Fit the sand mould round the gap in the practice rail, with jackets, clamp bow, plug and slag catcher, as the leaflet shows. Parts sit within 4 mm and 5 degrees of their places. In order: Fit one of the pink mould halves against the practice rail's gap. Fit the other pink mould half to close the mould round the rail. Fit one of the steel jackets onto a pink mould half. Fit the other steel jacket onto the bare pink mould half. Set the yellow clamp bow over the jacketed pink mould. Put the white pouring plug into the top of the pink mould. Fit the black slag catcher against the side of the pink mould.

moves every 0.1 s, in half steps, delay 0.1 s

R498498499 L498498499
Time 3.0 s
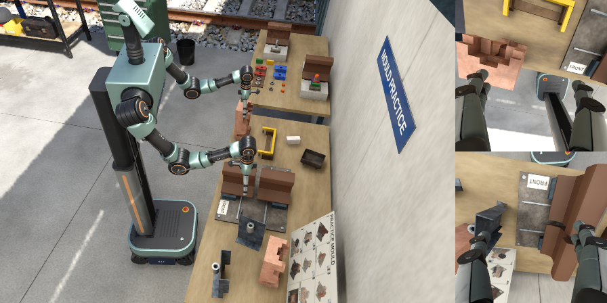C547 R533797475500600500502500600126t500425646i512574647m488574647e458765476 L537796612500600500498500400126t500575645i512426647m488426647e461762611

B500498495
B499492481
B499484463
B498477448
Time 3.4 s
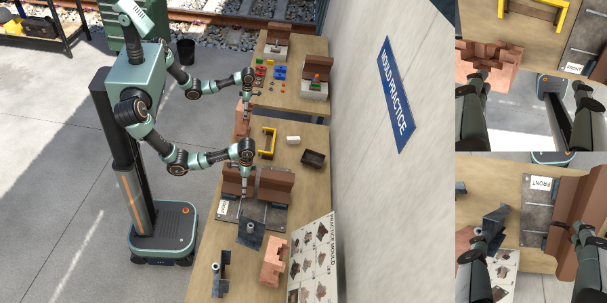C547 R530796469500600499506501600126t500425646i512574647m488574647e456765473 L540797606500600499494499400126t500575645i512426647m488426647e463762608

B498474440
B497474438
B497475441
B498479452
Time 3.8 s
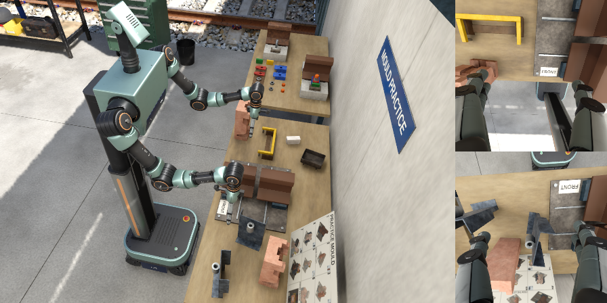C547 R513797430500600500525500597126t500425646i512574647m488574647e440765450 L549796562500600500475500403126t500575645i512426647m488426647e475762580

B499487469
B500495486
hold
hold
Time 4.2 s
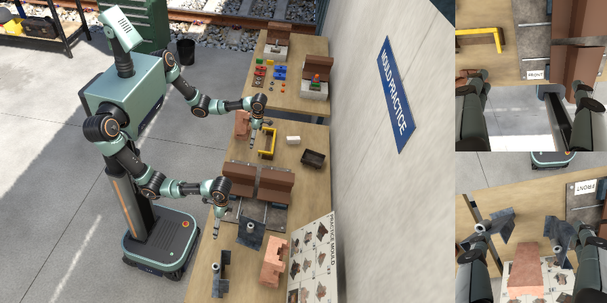C547 R506797421500600500531500595126t500425646i512574647m488574647e435765445 L550796551500600500469500405126t500575645i512426647m488426647e477762572

R500498504 L500500504
hold
hold
hold
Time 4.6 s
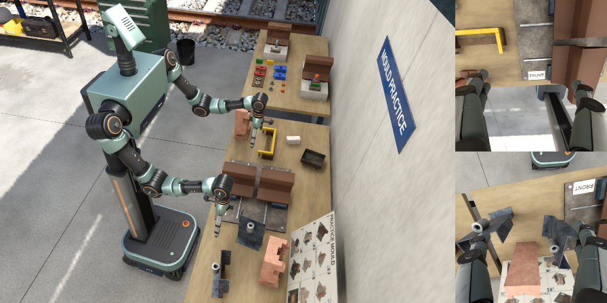C547 R507797422500600500531500595126t500425646i512574647m488574647e435765445 L550797552500600500469500405126t500575645i512426647m488426647e477762573

hold
hold
hold
L498502522501490498500t500496500i500504500m500504500
